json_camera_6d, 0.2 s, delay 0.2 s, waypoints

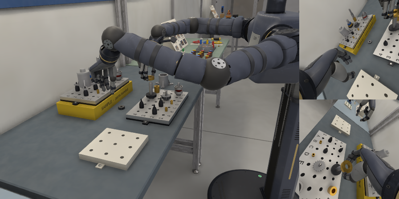R -2 -114 1176, 4 91 40, -61 34 -72, 40, tips 15 19 124, 24 74 125, 6 73 125, -10 43 56, -22 42 51. L -150 -39 883, 4 92 40, 61 30 -74, 31, tips 15 -23 124, 24 -69 125, 6 -70 125, -10 -40 66, -22 -39 59. Base. Camera 504, -4 -92 -40
{"right": {"position": [-0.002, -0.114, 1.176], "rotation": [0.793, 0.218, -0.569, -0.608, 0.343, -0.715], "gripper": 0.040, "thumb": [0.015, 0.019, 0.124], "index": [0.024, 0.074, 0.125], "middle": [0.006, 0.073, 0.125], "ring": [-0.010, 0.043, 0.056], "little": [-0.022, 0.042, 0.051]}, "left": {"position": [-0.150, -0.039, 0.883], "rotation": [0.795, -0.273, 0.542, 0.605, 0.295, -0.739], "gripper": 0.031, "thumb": [0.015, -0.023, 0.124], "index": [0.024, -0.069, 0.125], "middle": [0.006, -0.070, 0.125], "ring": [-0.010, -0.040, 0.066], "little": [-0.022, -0.039, 0.059]}, "base": [0.000, 0.000, 0.000]}

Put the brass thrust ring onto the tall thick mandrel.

{"right": {"position": [0.002, -0.108, 1.174], "rotation": [0.789, 0.216, -0.575, -0.612, 0.342, -0.713], "gripper": 0.026, "thumb": [0.016, 0.030, 0.123], "index": [0.024, 0.068, 0.124], "middle": [0.006, 0.068, 0.124], "ring": [-0.010, 0.043, 0.056], "little": [-0.022, 0.042, 0.051]}, "left": {"position": [-0.149, -0.038, 0.884], "rotation": [0.795, -0.272, 0.542, 0.605, 0.294, -0.740], "gripper": 0.031, "thumb": [0.015, -0.023, 0.124], "index": [0.024, -0.070, 0.125], "middle": [0.006, -0.070, 0.125], "ring": [-0.010, -0.040, 0.065], "little": [-0.022, -0.039, 0.060]}, "base": [0.000, 0.000, 0.000]}
